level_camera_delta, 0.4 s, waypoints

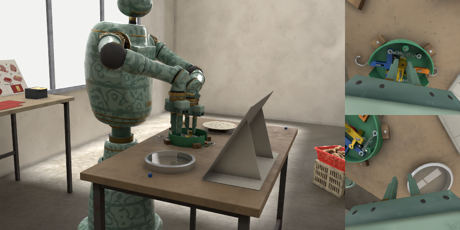R 23 352 1403, -1 100 0, 56 0 -83, 27. L 92 409 1615, -1 100 0, 88 0 -47, 22. Base. Camera 458, 0 21 98, 100 -2 0

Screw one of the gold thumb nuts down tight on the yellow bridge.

R500500500 L500500500500500500510 B500500500
